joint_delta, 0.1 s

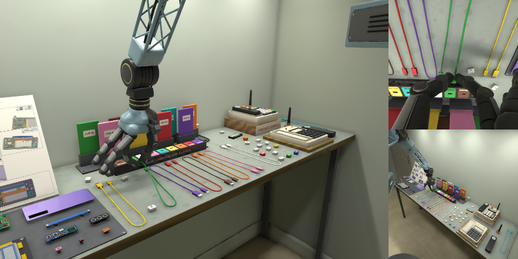R joints -76 74 -23 78 38 28 -86, 446 688 879, 11 7 -99, -54 84 0, 1, tips 0 -11 176, 30 126 155, 0 13 179, -30 126 155. Torso joints 769. Base. Camera -398 589 1231, 95 -9 -29, -9 -100 0

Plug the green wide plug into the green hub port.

R563534536379421669540499t500505499m500491497r500500500 B500500500
